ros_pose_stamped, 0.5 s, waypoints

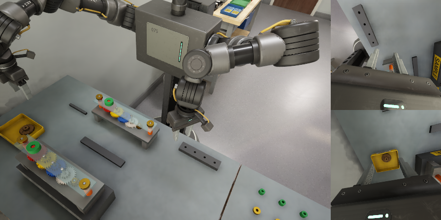R 646 -331 193, 0 0 -100, -3 100 0, 69. L 459 278 183, 0 0 -100, 86 -51 0, 40. Base. Camera 880 427 774, -60 -32 -73, -53 84 7
right_pose: {position: {x: 0.6462, y: -0.3310, z: 0.1934}, orientation: {x: 0.014, y: -1.000, z: 0.000, w: 0.001}}
right_gripper: {position: 0.0689}
left_pose: {position: {x: 0.4587, y: 0.2782, z: 0.1832}, orientation: {x: -0.869, y: -0.494, z: 0.000, w: 0.001}}
left_gripper: {position: 0.0396}
base: {forward: 0.0000, left: 0.0000, turn_left: 0.000}

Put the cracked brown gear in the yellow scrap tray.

finished: true
